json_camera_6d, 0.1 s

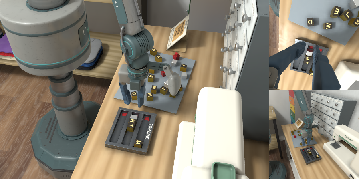R 14 44 1027, 3 72 70, 97 14 -19, 28. Camera 1581, -2 -71 -70
{"arm": {"position": [0.014, 0.044, 1.027], "rotation": [0.235, -0.682, 0.692, 0.972, 0.143, -0.189], "gripper": 0.028}}

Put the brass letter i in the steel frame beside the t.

{"arm": {"position": [0.019, 0.001, 1.069], "rotation": [0.192, -0.689, 0.699, 0.981, 0.113, -0.158], "gripper": 0.028}}
